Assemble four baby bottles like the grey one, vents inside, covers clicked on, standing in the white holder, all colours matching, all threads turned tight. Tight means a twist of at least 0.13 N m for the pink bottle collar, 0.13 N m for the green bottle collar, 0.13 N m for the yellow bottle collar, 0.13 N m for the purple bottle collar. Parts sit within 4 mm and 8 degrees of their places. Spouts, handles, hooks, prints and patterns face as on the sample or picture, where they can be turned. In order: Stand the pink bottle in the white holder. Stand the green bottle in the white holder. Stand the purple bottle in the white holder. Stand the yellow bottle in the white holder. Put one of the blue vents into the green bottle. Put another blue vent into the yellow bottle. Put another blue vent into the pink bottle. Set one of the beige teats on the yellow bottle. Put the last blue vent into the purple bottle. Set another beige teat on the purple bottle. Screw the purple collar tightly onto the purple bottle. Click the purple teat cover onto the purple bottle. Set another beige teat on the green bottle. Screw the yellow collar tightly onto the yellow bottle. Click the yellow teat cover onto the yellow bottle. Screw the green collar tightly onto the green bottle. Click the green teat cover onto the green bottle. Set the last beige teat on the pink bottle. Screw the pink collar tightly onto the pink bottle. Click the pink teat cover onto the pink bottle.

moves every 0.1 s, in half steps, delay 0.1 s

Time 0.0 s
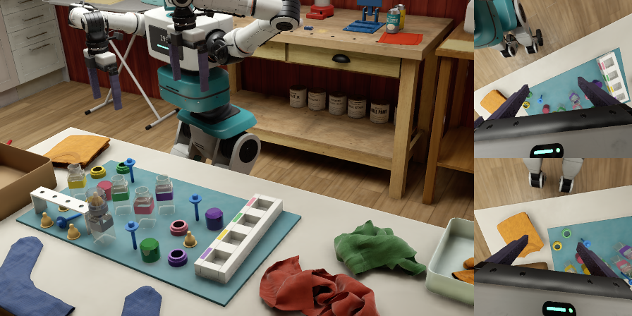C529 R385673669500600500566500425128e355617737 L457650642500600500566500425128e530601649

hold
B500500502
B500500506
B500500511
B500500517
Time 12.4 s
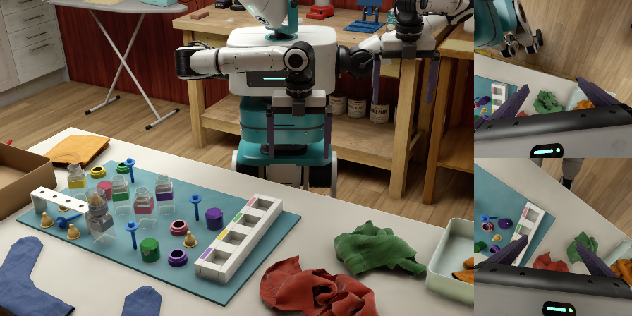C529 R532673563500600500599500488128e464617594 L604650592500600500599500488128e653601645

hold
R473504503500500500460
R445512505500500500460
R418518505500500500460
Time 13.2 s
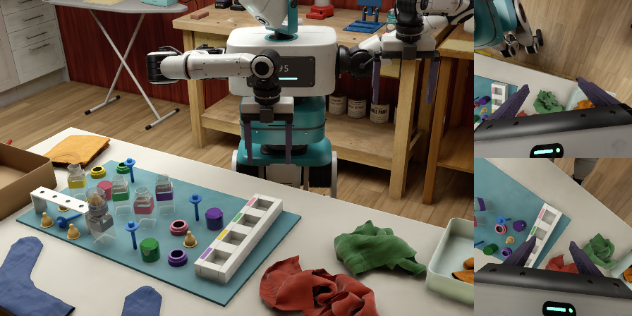C529 R509678564500600499599500488085e442620597 L604650591500600500599500488128e653601645

R393522510e414516544
R393522510e420514549
R393522510
R393522510
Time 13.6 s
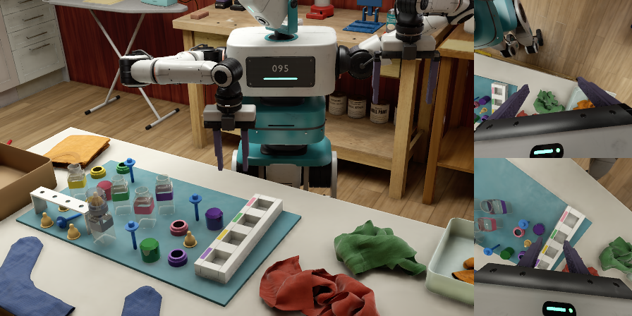C529 R486683567500600500599500488055e422625607 L604650591500600500599500488128e653601645

R393522510
R393522510
R391522509
R392522511e455512564
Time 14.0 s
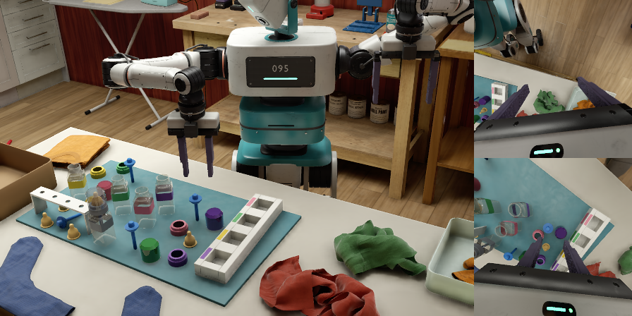C529 R459688569500600500599500488055e405631624 L604650591500600500599500488128e653601645

R393522510
R394520508
R397522508
R414518507
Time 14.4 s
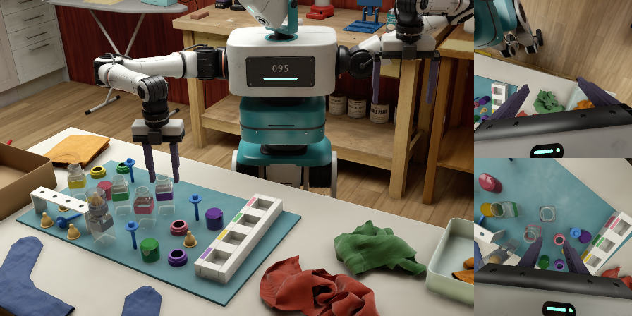C529 R438693571500600500599500488055e399634634 L604650591500600500599500488128e653601645

R439512505
R469506502
hold
R500500500
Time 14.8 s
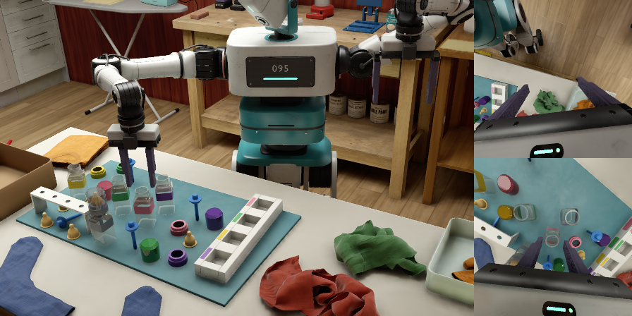C529 R424696572500600500599500488055e395636641 L604650591500600500599500488128e653601645

hold
R500502500
R498514499
R498528499
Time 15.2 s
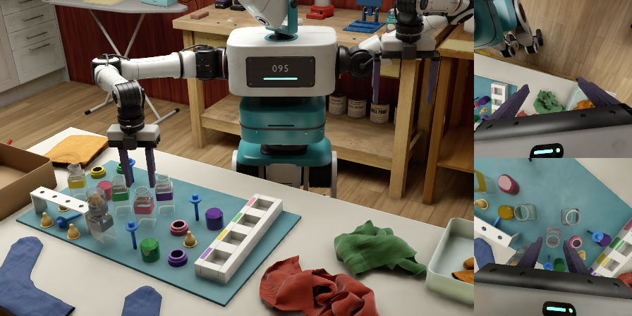C529 R424696572500600500599500488055e395636641 L604650591500600500599500488128e653601645

R500530500
R500524500
R500514500
hold
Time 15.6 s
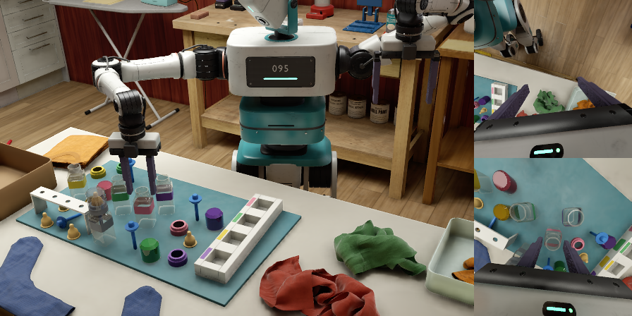C529 R424702572500600500599500488055e395638641 L604650591500600500599500488128e653601645

hold
R500500500500500500479
hold
hold
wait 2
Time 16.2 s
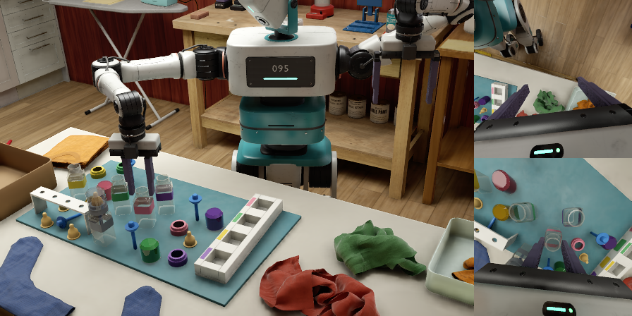C529 R424702572500600500599500488038e395638641 L604650591500600500599500488128e653601645

hold
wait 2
R503476500500502500500
R508450499500504500500
R525430495500506500500
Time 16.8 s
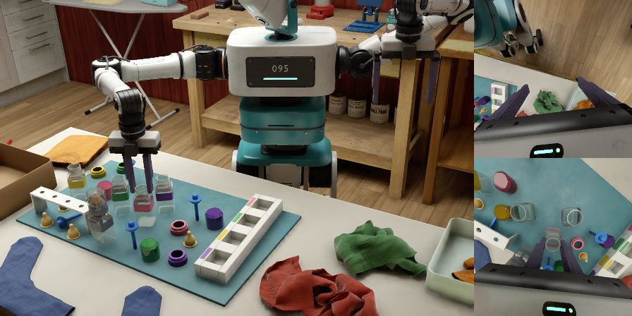C529 R424699572500600500599500487037e395638641 L604650591500600500599500488128e653601645

R543422490500510500500e515466471
R563428486501512498500
R580442485501510498500
R591458484500510500500
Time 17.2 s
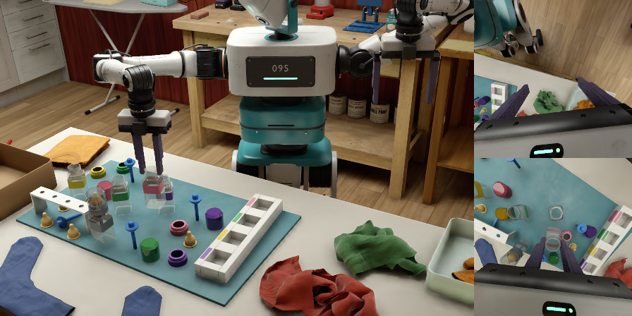C529 R438682569500600500598500479037e400630632 L604650591500600500599500488128e653601645

R595468485500510500500
R599478491500510500500
R600488495500512500500e542480449
R602500502500512497500e544480453
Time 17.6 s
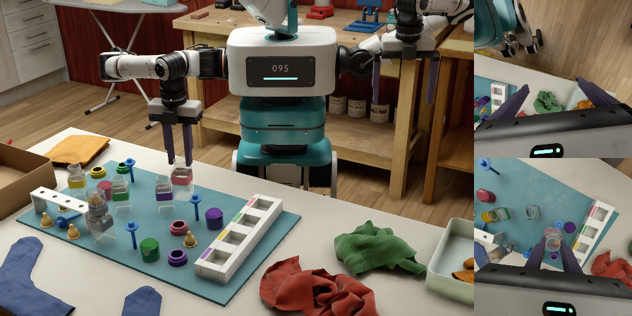C529 R459677567499600500596501471037e409625620 L604650591500600500599500488128e653601645

R601508506500510497500e544486456
R600514510498510499500e547490456
R600518516500510500500e548492457
R598522522501510498500
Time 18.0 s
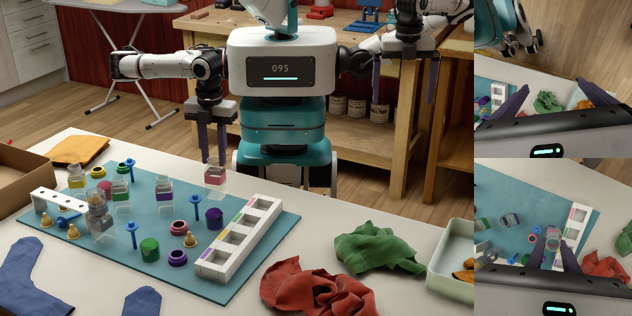C529 R479679569499600500593501464037e417623612 L604650591500600500599500488128e653601645

R595524525500510497500
R593528528498512499500
R584532528500510500500
R564534521501508498500
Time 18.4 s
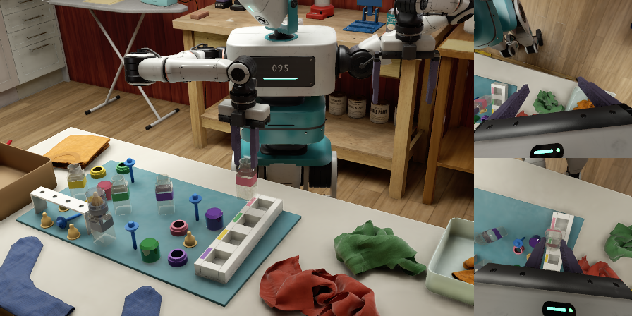C529 R500685574499600500590500456037e429622603 L604650591500600500599500488128e653601645

R539534513500506497500
R517522507
R506506502
R501498498500500500500
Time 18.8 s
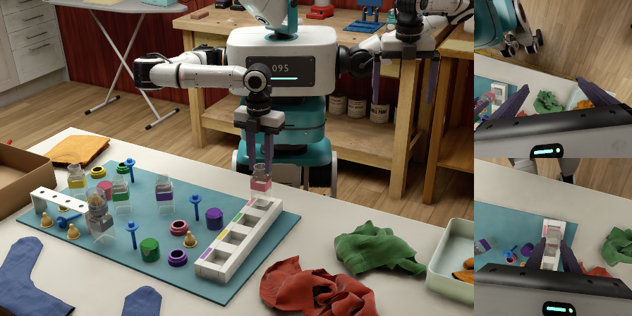C529 R507690577500600500589500453037e435625599 L604650591500600500599500488128e653601645

hold
R498502499
R499512502
R499524502
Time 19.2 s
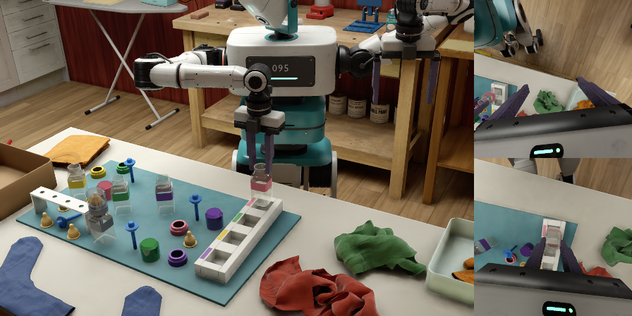C529 R507691577500600500589500453037e435625599 L604650591500600500599500488128e653601645

R500534500e501508498
R500538500
R500532500
R500524500
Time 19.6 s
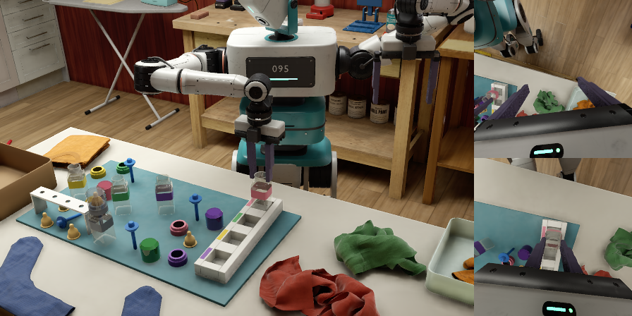C529 R507698577500600500589500453037e435627599 L604650591500600500599500488128e653601645

R500512500
hold
hold
R500500500500500500514
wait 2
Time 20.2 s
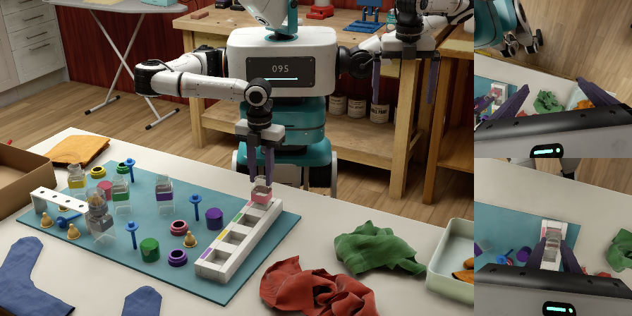C529 R507700577500600500589500453037e435628599 L604650591500600500599500488128e653601645

hold
hold
hold
R500486500
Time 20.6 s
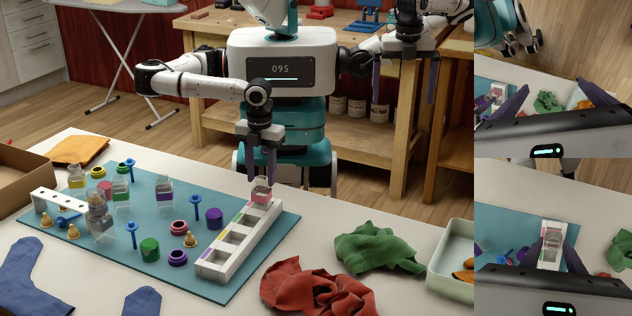C529 R507700577500600500589500453051e435628599 L604650591500600500599500488128e653601645

R497462500
R489442501500502500504
R473434503
R451444508
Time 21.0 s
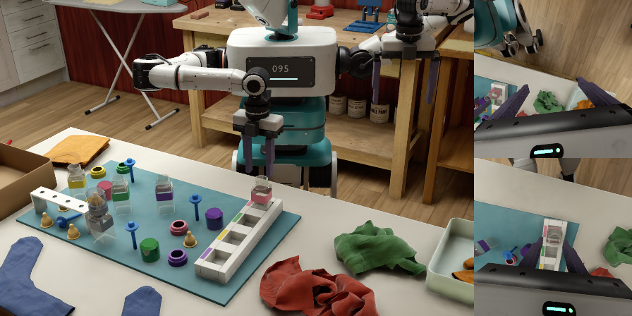C529 R505691577500600500588500453051e434625600 L604650591500600500599500488128e653601645

R427466511
R410488512
R399504512e423512558
R393512513e424516566
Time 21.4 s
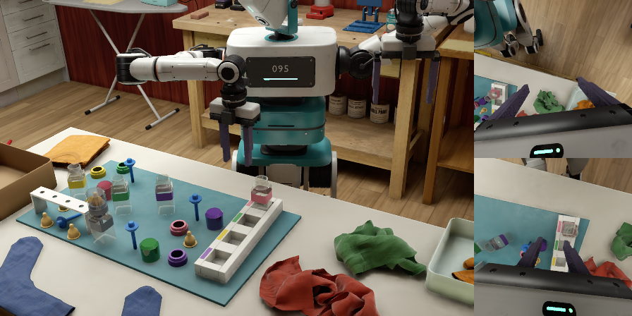C529 R489685580501600500588499453055e422623608 L604650591500600500599500488128e653601645

R392514514e427522572
R392514514e435524574
R393514513e443520578
R393514513
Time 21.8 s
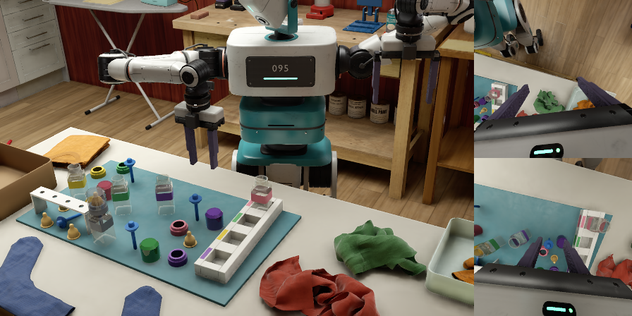C529 R465688582501600500588499453055e405628624 L604650591500600500599500488128e653601645

R393514513
R392514514
R392514514
R395514514
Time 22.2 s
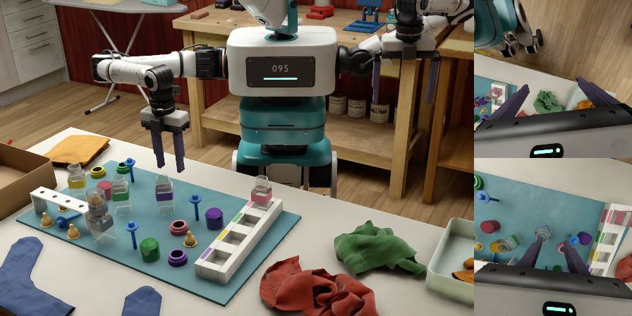C529 R441691585501600500588499453055e395634642 L604650591500600500599500488128e653601645

R393512513
R393512513
R395514514
R407512512
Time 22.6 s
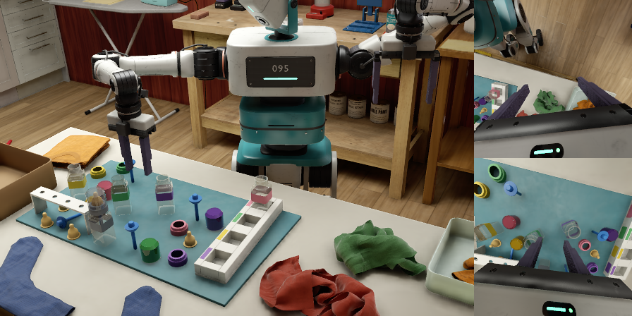C529 R418694589501600500588499453055e392638657 L604650591500600500599500488128e653601645

R427508508
R454506505
R480502501
R497500500
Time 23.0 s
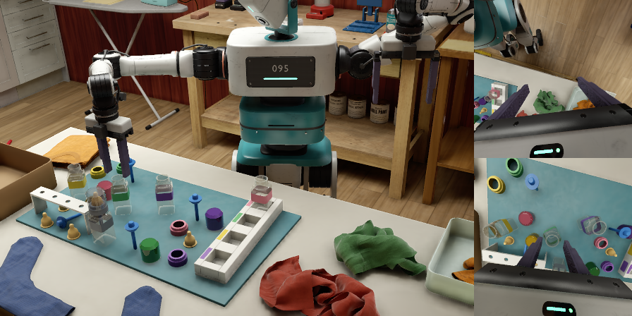C529 R404696590501600500588499453055e391640663 L604650591500600500599500488128e653601645

hold
hold
R500500500
R500502500
R500516500
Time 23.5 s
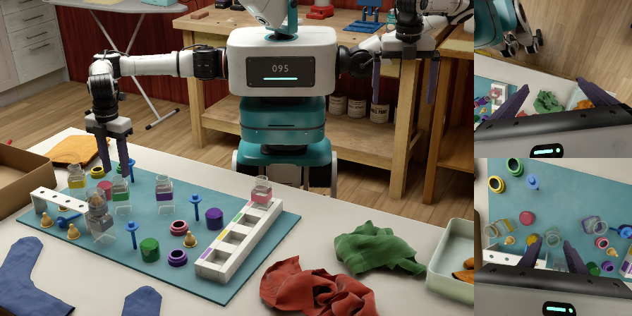C529 R404696590500600500588500453055e391640663 L604650591500600500599500488128e653601645

R500528500
R500530500
R500524500
R500514500
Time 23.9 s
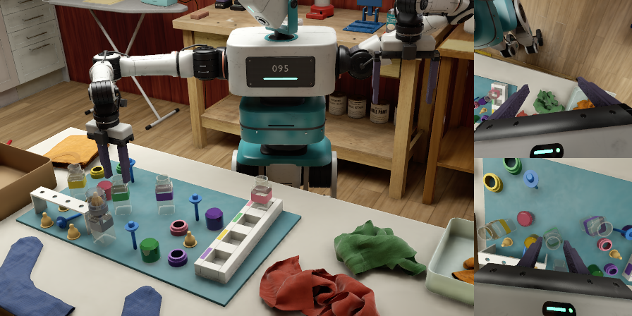C529 R404701590500600500588500453055e391640664 L604650591500600500599500488128e653601645

hold
hold
R501500498500498500479
hold
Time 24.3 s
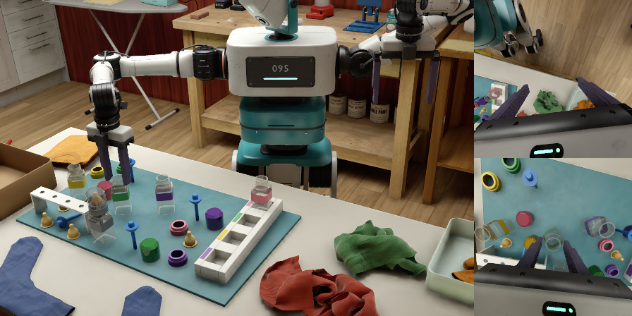C529 R404702590500600500588500453055e391641664 L604650591500600500599500488128e653601645

R500500500500500500500
hold
hold
hold
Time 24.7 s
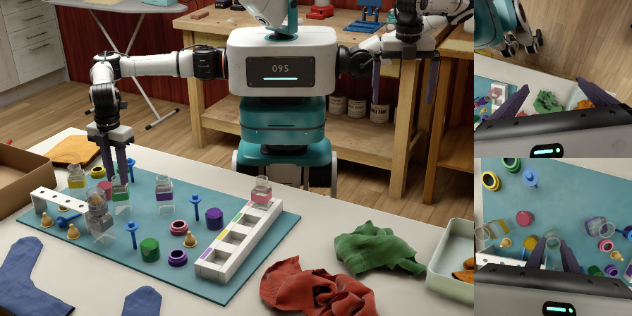C529 R404702590500600500588500453037e391641664 L604650591500600500599500488128e653601645

hold
R500498500500500500497
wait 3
R505480497500502500500
R512458489500506500500
R528452471500510500500e506480463
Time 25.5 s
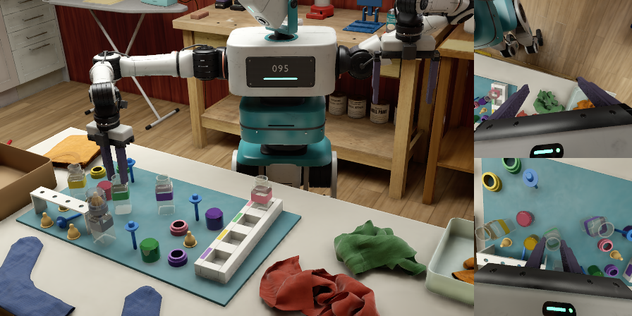C529 R404700590500600500588500453037e391640664 L604650591500600500599500488128e653601645

R544456456500512500500
R561468442500514500500
R572482436500516500500
R576490434500516500500
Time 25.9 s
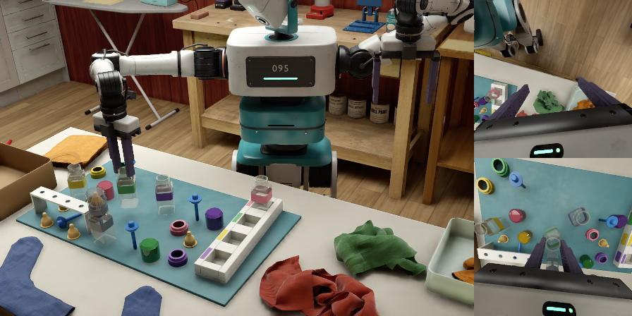C529 R415691579500600500583500444037e394635647 L604650591500600500599500488128e653601645

R579492437500516500500
R584492441500516500500
R587490446498516499500
R590492454498516499500e541482432
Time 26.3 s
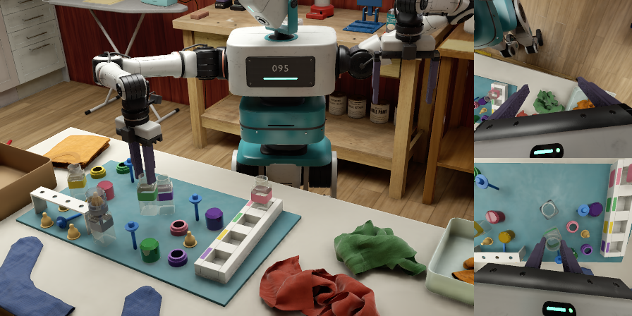C529 R431689567500600501576501435037e399633634 L604650591500600500599500488128e653601645

R594492463500516500500e544480438
R597492468499516502500e548484439
R599492475498516499500e547486446
R600494483498516499500
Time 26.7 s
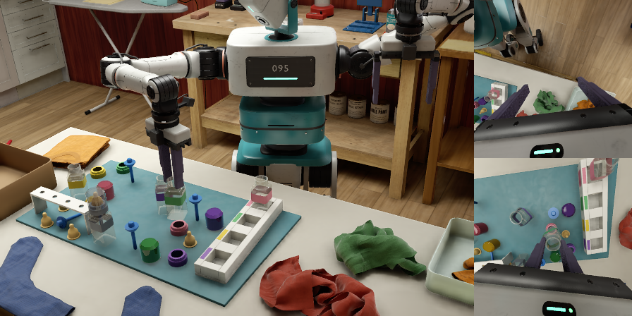C529 R454687558499600501566501425037e412628616 L604650591500600500599500488128e653601645

R601498490498516499500
R603502497498516499500
R602504502500516500500
R600506508500516500500
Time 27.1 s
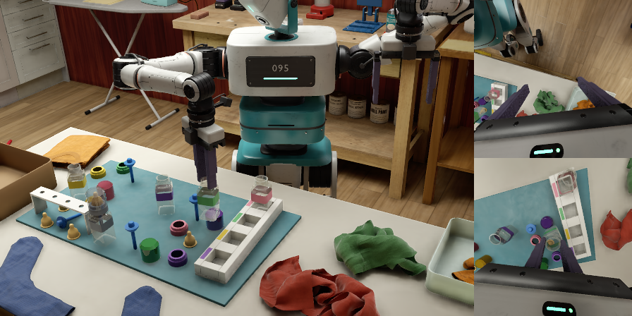C529 R474687556500600500558500418037e420627608 L604650591500600500599500488128e653601645

R594508508498514499500
R576512508498512499500
R551514505501508498500e533498484
R526510504501504498500
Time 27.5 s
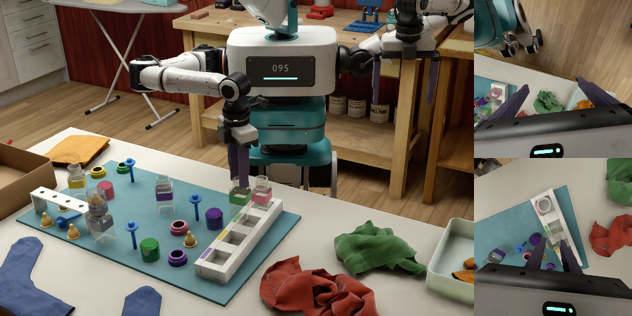C529 R494689558499600500548500412037e433626600 L604650591500600500599500488128e653601645

hold
hold
hold
R500512500
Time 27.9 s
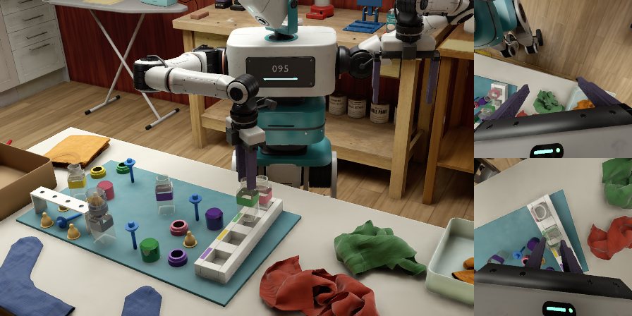C529 R497690558500600500547500412037e435626599 L604650591500600500599500488128e653601645

R500526500
R498536499
R498538499
R500534500
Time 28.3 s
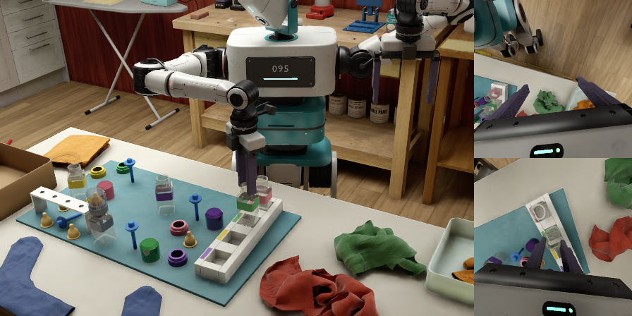C529 R497695558500600500547500412037e434628599 L604650591500600500599500488128e653601645

R500524500
hold
R502502501
hold
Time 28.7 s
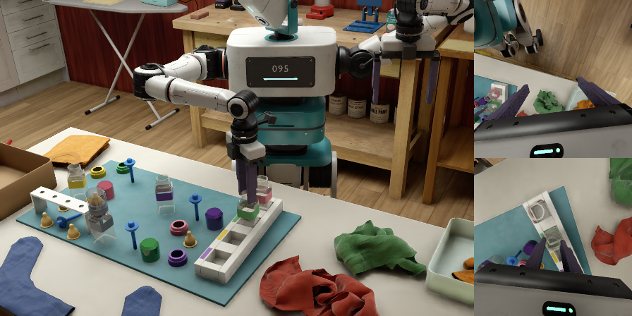C529 R497700558500600500547500412037e434631599 L604650591500600500599500488128e653601645

R500500500
R500500500500500500514
hold
hold
hold
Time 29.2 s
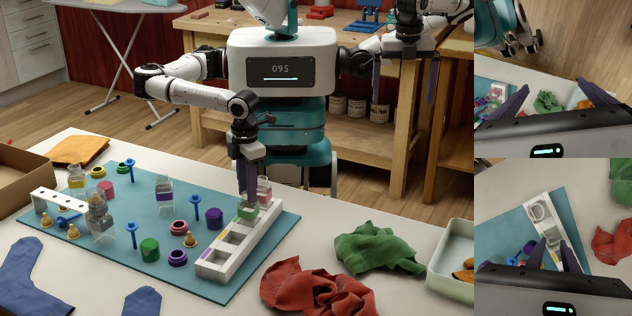C529 R497700558500600500547500412043e434631599 L604650591500600500599500488128e653601645

R500496500
R498476499
R496454502500500500504
R482450508
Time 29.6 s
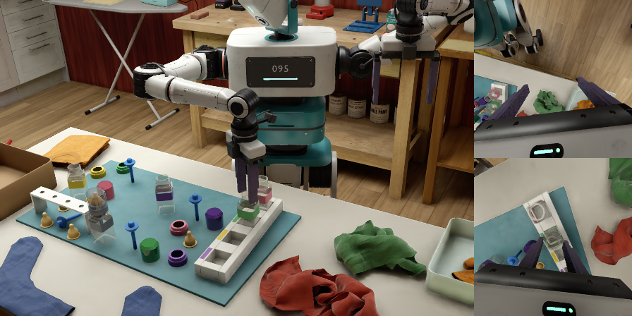C529 R497698558500600500547500412051e434630599 L604650591500600500599500488128e653601645

R466460518
R442480529
R422498538
R409508543
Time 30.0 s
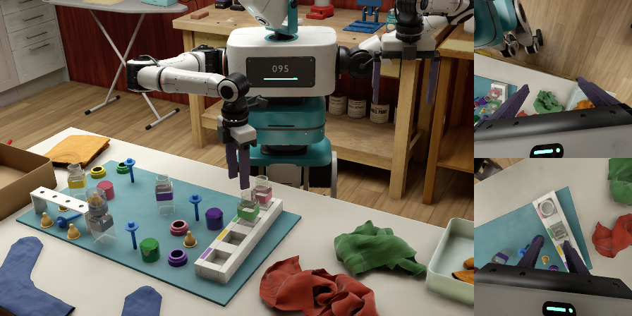C529 R490690562500600500547500412055e427627603 L604650591500600500599500488128e653601645

R405512547e424504566
R407512549e426510573
R407510549e432512578
R405512547
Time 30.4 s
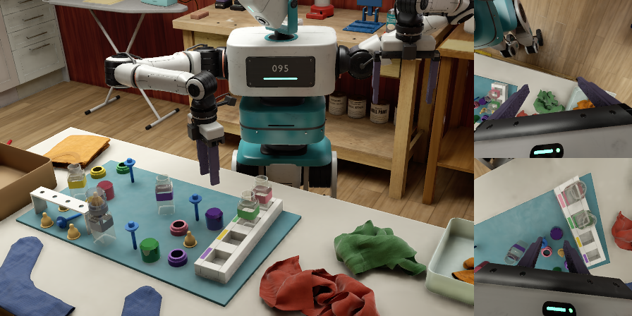C529 R470692572500600500547499412055e410629618 L604650591500600500599500488128e653601645

R405512545
R407512546
R411510544
R427508537
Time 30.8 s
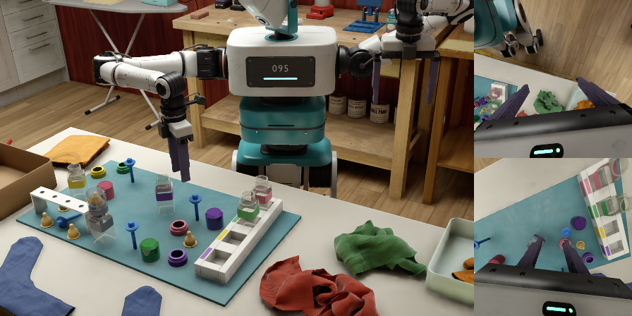C529 R449694582500600500547500412055e397633637 L604650591500600500599500488128e653601645

R447506528
R470504513
hold
R500500500
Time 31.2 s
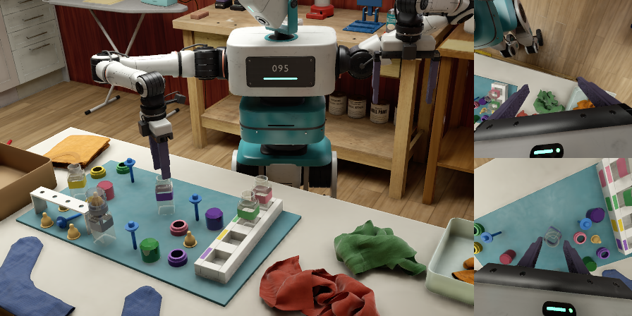C529 R437696588500600500547500412055e393636649 L604650591500600500599500488128e653601645

hold
R500502500
R500514500
R500528500
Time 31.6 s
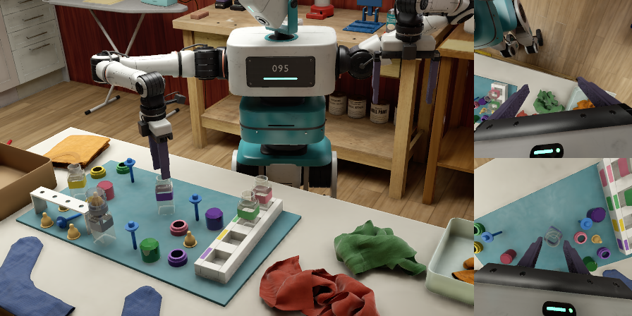C529 R437696588500600500547500412055e393636649 L604650591500600500599500488128e653601645

R500530500
R500524500
R500514500
R500504500
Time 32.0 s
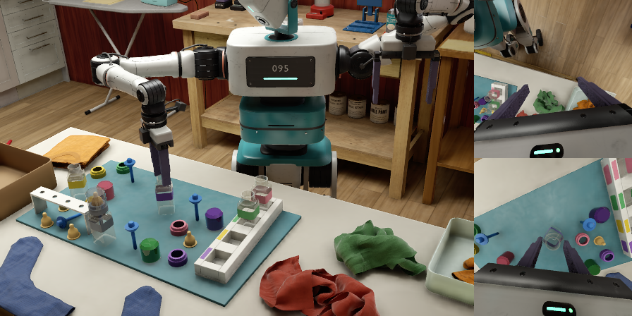C529 R437702588500600501547500412055e393638649 L604650591500600500599500488128e653601645

hold
R500500500500500500479
hold
hold
hold
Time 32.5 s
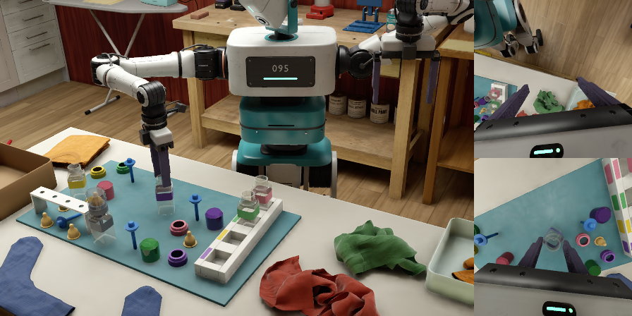C529 R436702588500600500547500412043e393638649 L604650591500600500599500488128e653601645

hold
hold
R502478494498504499500
R503456484498506499500
R510450461500510500500
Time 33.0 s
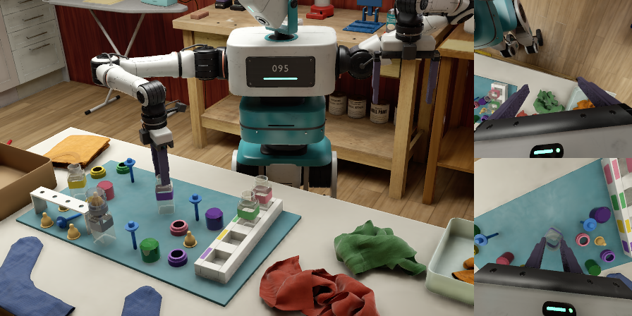C529 R437701588500600500546500411037e393637649 L604650591500600500599500488128e653601645

R517456438502514501500e521470439
R523466419500518500500
R528478410499518502500
R533488407499518502500
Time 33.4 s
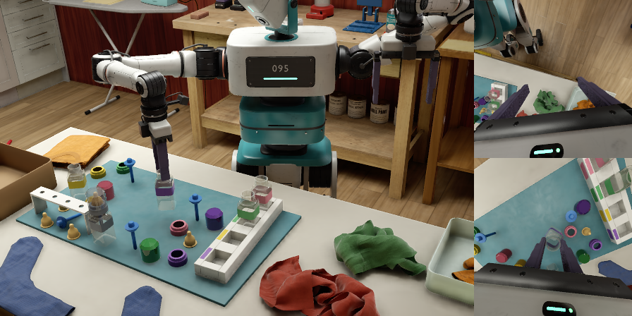C529 R440691575500600501536500407037e398632637 L604650591500600500599500488128e653601645

R538492405497518500500
R542496406497518500500
R546496410497518500500
R552498413497520500500
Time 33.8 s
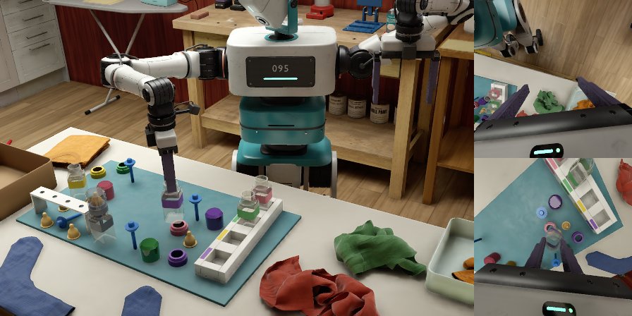C529 R449689553500600501522501402037e413629614 L604650591500600500599500488128e653601645

R558500415497520500500
R563504419497518500500
R566506425497518500500
R569508427499518502500
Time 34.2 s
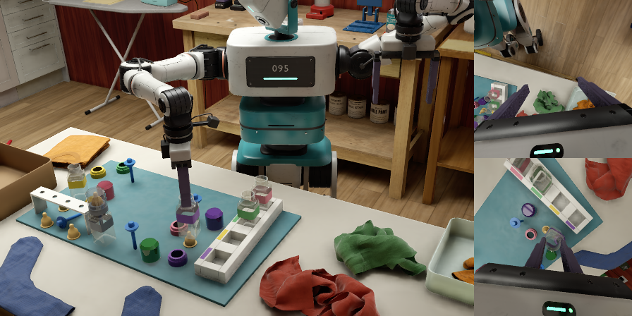C529 R462688535500600500507500400037e432629600 L604650591500600500599500488128e653601645

R568508432499518502500
R556508445497514500500
R540506460497510500500
R520504477
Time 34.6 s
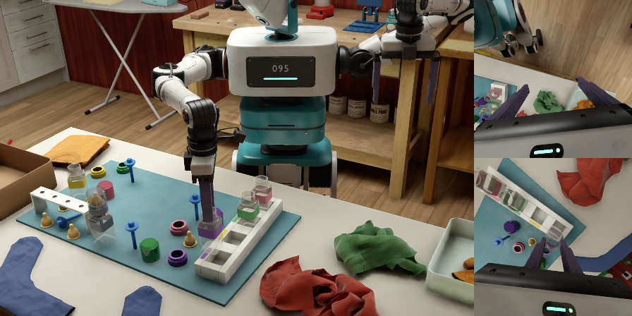C529 R475690523500600501496501400037e450630593 L604650591500600500599500488128e653601645

hold
hold
hold
hold
